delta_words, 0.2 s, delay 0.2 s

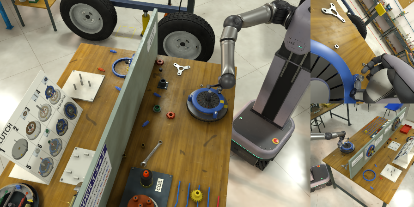R 340 1169 1045, 0 100 5, 14 -5 99, 12, tips 14 22 90, 14 57 91, 6 37 62, -8 34 55. Base. Camera 1244, 0 78 63, 100 0 0

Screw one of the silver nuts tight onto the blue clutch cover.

R left 2 away 2 ccw 60 close 1t500500500i500501500m500500500r500500500 B500500500
